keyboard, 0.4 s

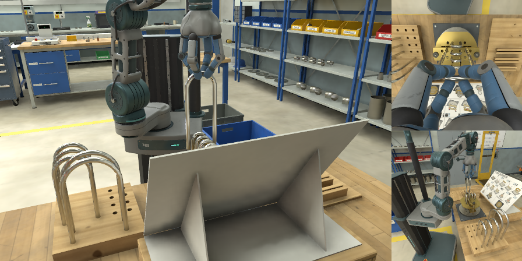R 11 173 857, 0 100 1, 91 0 -41, 16, tips 0 -17 156, 17 0 156, 0 18 156, -18 0 156. Base. Camera 561, -1 37 93, 100 2 0

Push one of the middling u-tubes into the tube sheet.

> d24 f10 s63 x15
